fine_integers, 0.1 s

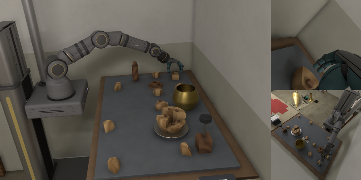R 705 200 55, 17 3 -98, 96 22 17, 55, tips 13 5 105, 18 73 105, 3 73 105. Base. Camera 419 -1230 694, 2 89 -46, 100 -6 -5
70500,20035,5454,18791,23680,2013,5499,1273,543,10458,1798,7312,10545,319,7293,10541,0,0,0

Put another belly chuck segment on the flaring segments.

70418,20087,4387,18787,23683,2021,4688,1273,1043,10458,1798,6812,10544,319,6793,10540,-1,-1,0
